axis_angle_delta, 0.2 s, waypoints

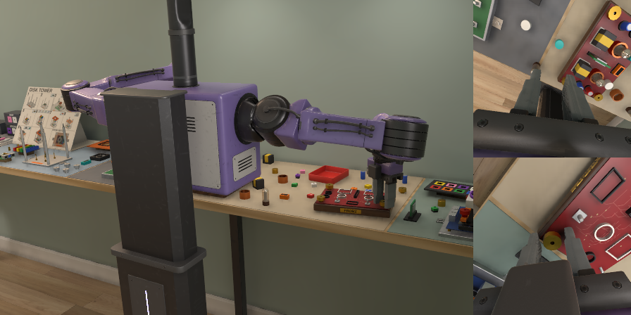R 393 -408 47, 0 0 -100, 52 85 0, 35. L 385 289 182, 0 0 -100, 32 -95 0, 32. Base. Camera -993 -823 600, 80 53 -28, 53 -84 -5

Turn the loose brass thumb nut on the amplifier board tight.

right position: 0.0 0.0 0.1; rotation: 0.00 0.00 1.00 38.7
left position: 0.0 0.0 0.0
base: 0.0 0.0 0.0
